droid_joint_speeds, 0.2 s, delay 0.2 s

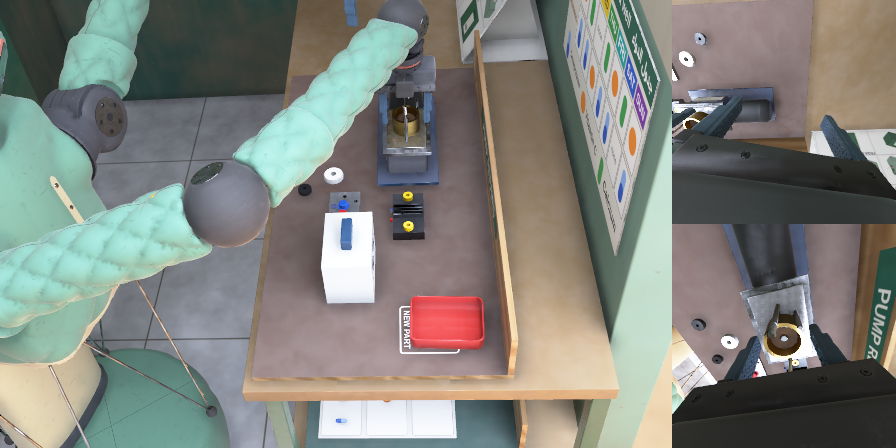R joints 112 -15 -97 68 -66 87 -25, 674 423 131, 0 0 -100, 96 27 0, 68. L joints 16 113 -1 111 117 -96 19, 533 619 237, 0 0 -100, 0 100 0, 110. Torso joints 474. Camera 1005 -724 1125, -27 62 -73, 95 31 -9

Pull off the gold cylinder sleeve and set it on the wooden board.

[-0.01, 0.02, 0.01, 0.03, -0.02, -0.04, 0.01, 0.75, 0.00, 0.00, 0.00, 0.00, 0.00, 0.00, 0.00, 0.00, 0.000]
